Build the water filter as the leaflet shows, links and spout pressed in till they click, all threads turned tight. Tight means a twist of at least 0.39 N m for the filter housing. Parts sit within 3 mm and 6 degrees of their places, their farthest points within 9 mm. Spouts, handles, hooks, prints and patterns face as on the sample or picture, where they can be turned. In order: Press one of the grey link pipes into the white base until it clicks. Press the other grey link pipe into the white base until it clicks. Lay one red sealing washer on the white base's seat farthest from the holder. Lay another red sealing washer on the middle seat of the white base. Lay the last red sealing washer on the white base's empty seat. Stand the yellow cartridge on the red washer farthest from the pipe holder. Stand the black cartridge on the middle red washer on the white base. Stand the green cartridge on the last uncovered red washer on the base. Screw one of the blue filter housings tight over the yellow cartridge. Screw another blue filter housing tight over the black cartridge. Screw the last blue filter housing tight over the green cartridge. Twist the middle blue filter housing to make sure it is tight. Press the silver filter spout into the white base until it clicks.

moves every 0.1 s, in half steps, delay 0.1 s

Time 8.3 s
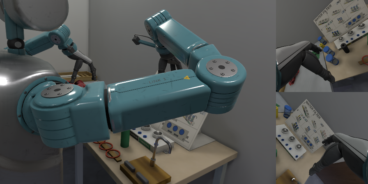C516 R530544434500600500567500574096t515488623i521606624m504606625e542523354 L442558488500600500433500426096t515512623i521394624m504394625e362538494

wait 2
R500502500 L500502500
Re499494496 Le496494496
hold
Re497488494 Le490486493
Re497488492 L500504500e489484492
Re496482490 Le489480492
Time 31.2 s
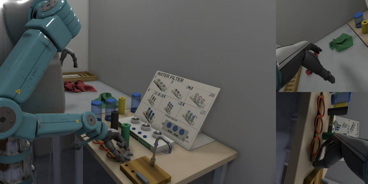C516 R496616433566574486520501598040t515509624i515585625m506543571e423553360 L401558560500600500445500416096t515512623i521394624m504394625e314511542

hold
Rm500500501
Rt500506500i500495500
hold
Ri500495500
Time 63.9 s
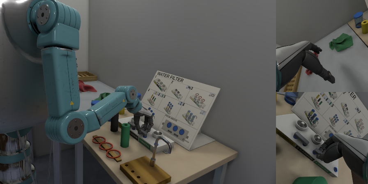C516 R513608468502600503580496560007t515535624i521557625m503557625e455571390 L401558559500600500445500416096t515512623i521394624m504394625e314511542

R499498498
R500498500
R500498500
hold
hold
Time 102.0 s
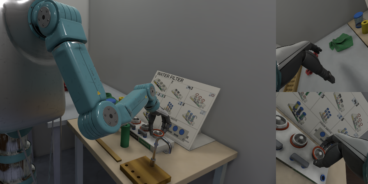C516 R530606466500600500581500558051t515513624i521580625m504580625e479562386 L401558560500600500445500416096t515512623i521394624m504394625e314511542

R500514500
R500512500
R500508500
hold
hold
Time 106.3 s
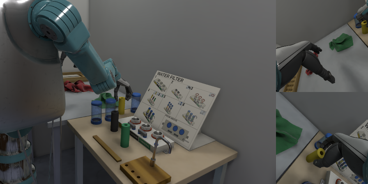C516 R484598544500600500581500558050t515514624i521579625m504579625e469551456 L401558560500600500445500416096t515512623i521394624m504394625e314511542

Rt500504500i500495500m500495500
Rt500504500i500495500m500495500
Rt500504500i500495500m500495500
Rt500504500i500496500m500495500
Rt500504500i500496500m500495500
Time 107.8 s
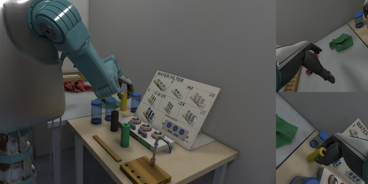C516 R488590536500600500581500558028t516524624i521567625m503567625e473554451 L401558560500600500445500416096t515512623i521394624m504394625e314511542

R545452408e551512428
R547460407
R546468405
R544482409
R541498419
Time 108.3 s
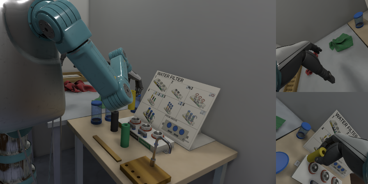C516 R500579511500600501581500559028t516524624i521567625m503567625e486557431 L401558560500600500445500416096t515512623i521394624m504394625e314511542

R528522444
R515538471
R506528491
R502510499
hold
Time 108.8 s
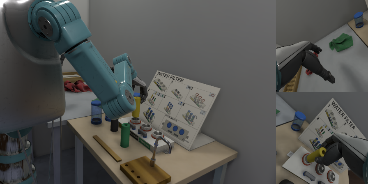C516 R505584501500600500581500558028t516524624i521567625m503567625e489559417 L401558560500600500445500416096t515512623i521394624m504394625e314511542

R500500500
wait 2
R500512500
R501522502499498498500
R498528501
R498526501
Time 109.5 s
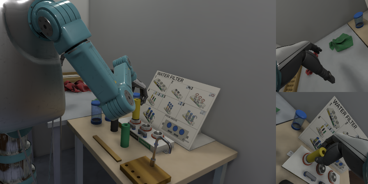C516 R505587501501600499581500559028t516524624i521567625m503567625e488559416 L401558560500600500445500416096t515512623i521394624m504394625e314511542

R500526500
R500524500
R500514500
hold
R500502500
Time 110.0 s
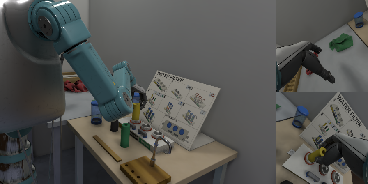C516 R505592501501600499581500559028t516524624i521567625m503567625e487560415 L401558560500600500445500416096t515512623i521394624m504394625e314511542

hold
Rt500515496i500491498m501494498
Rt500505499i500497499m500498499
Rt500499500i500501500m500501500
Rt500499500i500502500m500501500
Rt500499500i500502500m500502500
Rt500498500i500502500m500502500
Rt500495500i500506500m500508500
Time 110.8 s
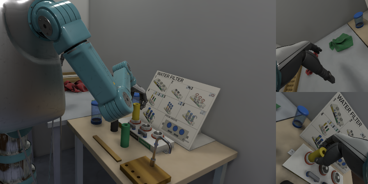C516 R505592501501600499581500559033t515521624i521569625m503569625e487560415 L401558560500600500445500416096t515512623i521394624m504394625e314511542

Rt500490500i500511500m500512500
Rt500489500i500513500m500513500
hold
Rm501504500
Rt500499500
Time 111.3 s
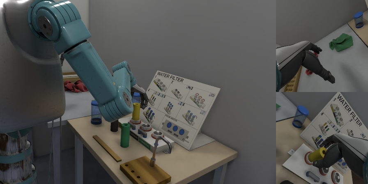C516 R505593501501600499581500559059t515510624i521583625m503584625e487560415 L401558560500600500445500416096t515512623i521394624m504394625e314511542

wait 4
R500496500
R500476500
R498456501e514488509
R494452502e514488515
R484458505e506494518
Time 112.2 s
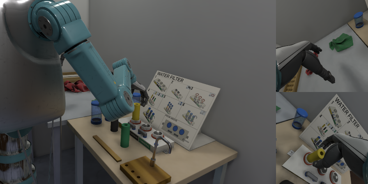C516 R505588501501600499581500559060t515509624i521584625m504584625e488559416 L401558560500600500445500416096t515512623i521394624m504394625e314511542

R456470505
R430482503
R416500486
R416512466
R429524446501500502500
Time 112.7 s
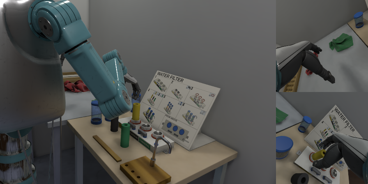C516 R491581501501600500581500559060t515509624i521584625m504584625e485561420 L401558560500600500445500416096t515512623i521394624m504394625e314511542

R446532438
R468538451
R487538472e498502464
R497524490
R500508497
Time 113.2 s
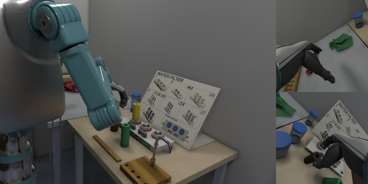C516 R479589489500600500581500559060t515509624i521584625m504584625e479565407 L401558559500600500445500416096t515512623i521394624m504394625e314511542

hold
hold
hold
R501520502t500503500i500497500m500497500
R501538502t500506500i500494500m500495500
R500542500m500495500
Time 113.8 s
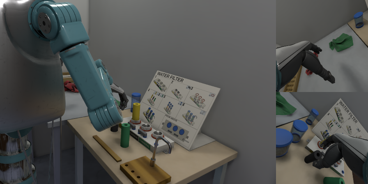C516 R479592489500600500581500559059t515510624i521583625m504584625e479565406 L401558560500600500445500416096t515512623i521394624m504394625e314511542

R500536500t500505500i500495500m500495500
R500522500t500504500i500495500m500495500
R500508500t500504500i500495500m500495500
Rt500504500i500496500m500495500
Rt500504500i500496500m500495500
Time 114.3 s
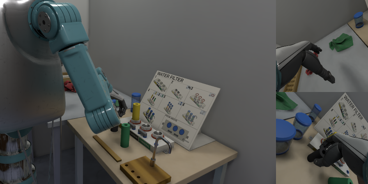C516 R479599489500600500581500559043t515517624i521575625m504576625e478566404 L401558560500600500445500416096t515512623i521394624m504394625e314511542

Rt500504500i500496500m500495500
Rt500504500i500496500m500495500
Rt500504500i500496500m500495500
Rt500504500i500496500m500498500
Rt500499500i500499500m500500499
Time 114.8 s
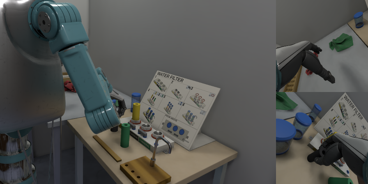C516 R479600489500600500581500559032t515522625i521569625m504569626e478566404 L401558560500600500445500416096t515512623i521394624m504394625e314511542

Rt500507498i500497499m500497498
R502494499t501515497i499493498m500494498
R504468499t501515497
R513438500i500493498
R530426497500502500500i500492498
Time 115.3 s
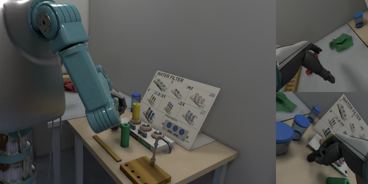C516 R480595488500600500581500559029t516524624i521568625m504568625e478566404 L401558559500600500445500416096t515512623i521394624m504394625e314511542

R552428493t500514497m500494498e540476510
R571442491t501516496i499491498m500493498e549470498
R584458489t501518495i499489497
R592474488t501519495
R594486489m501492498
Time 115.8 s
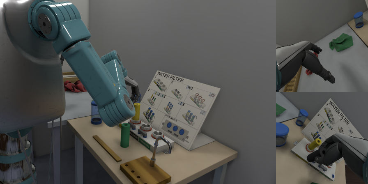C516 R497580486500600500581500558028t516524624i521568625m504568625e488560405 L401558560500600500445500416096t515512623i521394624m504394625e314511542

R592500488
R582512488
R554524492
R529530495
R512520499
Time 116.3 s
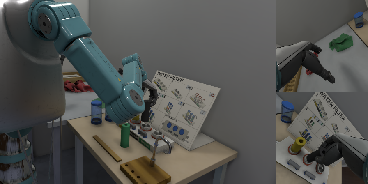C516 R516582484500600500581500558028t516524624i521568625m504568626e495554399 L402558559500600500445500416096t515512623i521394624m504394625e314511542

hold
hold
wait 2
R498512501498500497500
R500522503495500496500
R500528503
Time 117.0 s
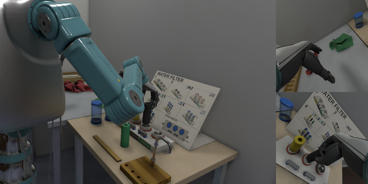C516 R517585484501600499581500558028t516524624i521568625m504568626e494554398 L401558560500600500445500416096t515512623i521394624m504394625e314511542

R500526503497498500500
R499526498
R500522500
R500516500
hold
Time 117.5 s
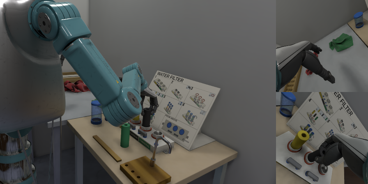C516 R517592484502600497581501559028t516524624i521568625m504568626e493556398 L401558559500600500445500416096t515512623i521394624m504394625e314511542

hold
Rt500509498i500494499m500496499
Rt500501500i500500501m500499500
Rt500499500i500501500m500501500
Rt500499500i500502500m500502500
Rt500499500i500502500m500503500
Rt500498500i500503500m500503500
Rt500491500i500508500m500509500
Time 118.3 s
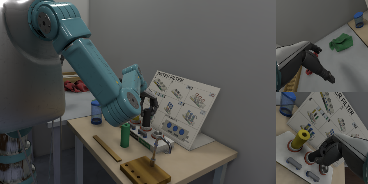C516 R517593484502600497581501559033t515522624i521570625m504570626e492556398 L401558560500600500445500416096t515512623i521394624m504394625e314511542

Rt500487500i500514500m500513500
Rt500490500
Rm500506499
hold
hold
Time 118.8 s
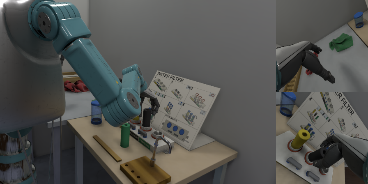C516 R517593484502600497581501559059t515510624i521584626m504584626e492556398 L401558560500600500445500416096t515512623i521394624m504394625e314511542

hold
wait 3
R500486500
R500462500
R498450497500498500500
R493452490500492500500e521482491
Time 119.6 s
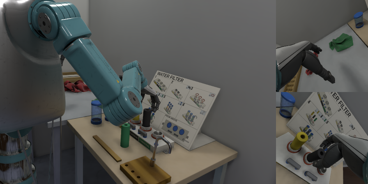C516 R517588484502600497581500559060t515509624i521584625m504584625e493555399 L401558560500600500445500416096t515512623i521394624m504394625e314511542

R481464475500480500500e521474464
R468480454501466502500
R457492440500454503500
R450500435500448503500
R449508436502446503500
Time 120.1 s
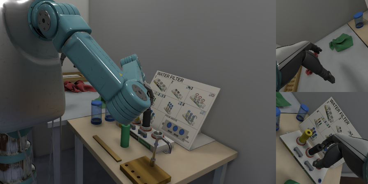C516 R510581473502600498561501579060t515509624i521584625m504584625e498547385 L401558559500600500445500416096t515512623i521394624m504394625e314511542

R449512436502448503500
R450518435500448503500
R453524438500448503500
R460530450502456503500
R473536468501472502500
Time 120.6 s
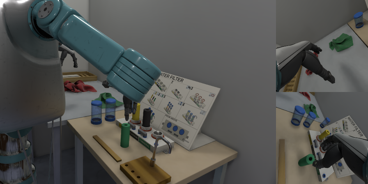C516 R496585457501600500517500599060t515509624i521584625m504584625e500524363 L401558559500600500445500416096t515512623i521394624m504394625e314511542

R488532484498486501500
R495518494
hold
hold
hold
hold
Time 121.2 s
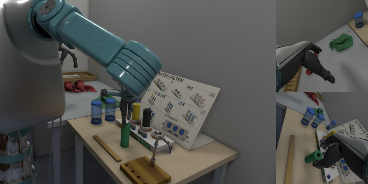C516 R494591453500600500507500600060t515509624i521584625m504584625e500520361 L401558560500600500445500416096t515512623i521394624m504394625e314511542

R503518500t500504500i500497500m500497500
R504536502503500500500t500507500i500495500m500495500
R502542503i500495500
R500536500500500500500t500505500i500495500m500495500
R500522500t500504500i500495500m500495500
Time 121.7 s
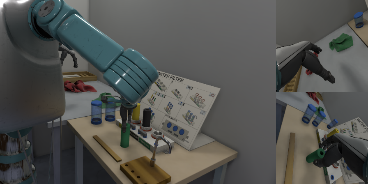C516 R494598454500600501507499600049t515515624i521579625m504580625e499524361 L402558559500600500445500416096t515512623i521394624m504394625e314511542

Ri500495500m500495500
Rt500504500i500495500m500495500
Rt500504500i500495500m500495500
Rt500504500i500495500m500495500
Rt500504500i500495500m500495500
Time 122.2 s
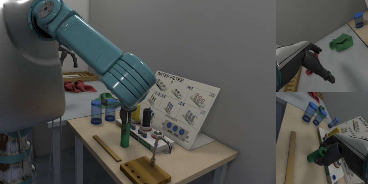C516 R494599454500600500507500600036t516521624i521572626m504572625e498526362 L401558560500600500445500416096t515512623i521394624m504394625e314511542

Rt500504500i500495500m500496500
Rt499500500i500497500m500495500
Rt500507499i500496499m500499500
Rt501515497i499492498m500497499
R500496500t502522494i499488496m500496498
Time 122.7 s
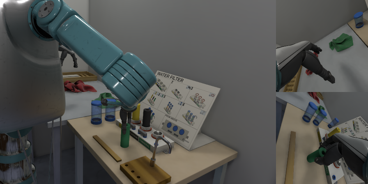C516 R494599454500600500507500600030t515522625i521568626m504568626e498526362 L401558560500600500445500416096t515512623i521394624m504394625e314511542

R506468501500502500500t502519494m500494497
R512438503500504500500t501520494i500486496m500492497
R527426509500508500500t501513497i500489497m501494498
R546428518500510500500t501516496i499488497
R565440523500510500500t501518496i499487497m501493499
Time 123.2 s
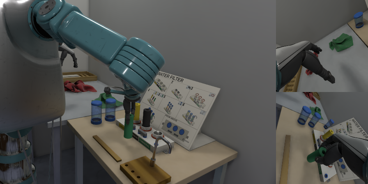C516 R499587455500600500511500599028t516524624i522567625m504568625e502518362 L401558560500600500445500416096t515512623i521394624m504394625e314511542

R579456528500510500500t501520495i499486496m500493498
R587474529500510500500m500492498
R590486529502510499500
R586500527502510499500e550392582
R579512525500510500500e541410590
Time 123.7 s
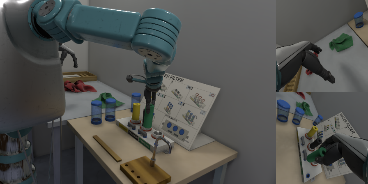C516 R520579462500600501521499598028t515524624i521567625m504568625e511502371 L402558559500600500445500416096t515512623i521394624m504394625e314511542

R553524520500506500500e525458569
R526528511
R510518503
hold
R500500500
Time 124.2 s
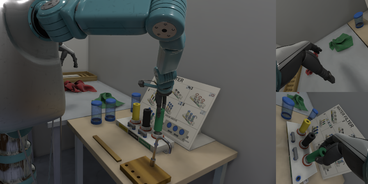C516 R530584466500600501524499597028t515524624i521567625m504568625e517491387 L402558559500600500445500416096t515512623i521394624m504394625e314511542

hold
hold
hold
R500510500499500498500
R500520500498502497500
R500526500
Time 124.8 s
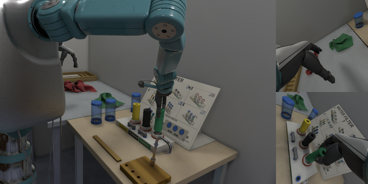C516 R530585466500600501524499597028t515524624i521567625m504568625e517491387 L401558560500600500445500416096t515512623i521394624m504394625e314511542

R497526500499500498500
R497526500
R500524500
R500514500t503521494m501493497
hold
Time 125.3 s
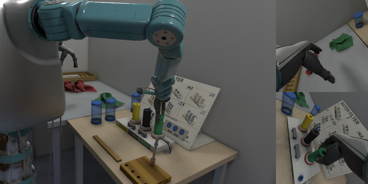C516 R530592466502600499525500597028t515524624i521567625m504568625e518496389 L401558560500600500445500416096t515512623i521394624m504394625e314511542

hold
hold
R500502500t501511498i499493499m500496499
Rt499500500i500499500m500500501
Rt500499500i500501500m500501500
